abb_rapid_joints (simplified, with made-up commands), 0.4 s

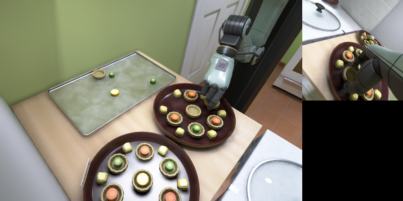R joints 5 -10 141 13 -94 -16, 447 35 45, 3 1 -100, 96 28 3, 32, tips 19 20 149, 19 88 150, 8 53 80, -13 50 72. Torso joints 549. Base. Camera 969 167 511, -54 -44 -71, -68 73 7
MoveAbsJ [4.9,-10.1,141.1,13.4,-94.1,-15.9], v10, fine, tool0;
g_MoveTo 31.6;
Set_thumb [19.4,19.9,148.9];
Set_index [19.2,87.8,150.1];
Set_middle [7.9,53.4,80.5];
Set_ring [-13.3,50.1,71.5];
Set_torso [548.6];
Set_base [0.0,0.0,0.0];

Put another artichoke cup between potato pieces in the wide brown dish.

MoveAbsJ [5.0,-11.7,139.4,13.4,-90.8,-16.7], v40, fine, tool0;
g_MoveTo 33.0;
Set_thumb [19.3,18.8,148.9];
Set_index [19.3,89.0,150.1];
Set_middle [7.9,52.9,80.7];
Set_ring [-13.2,49.3,72.2];
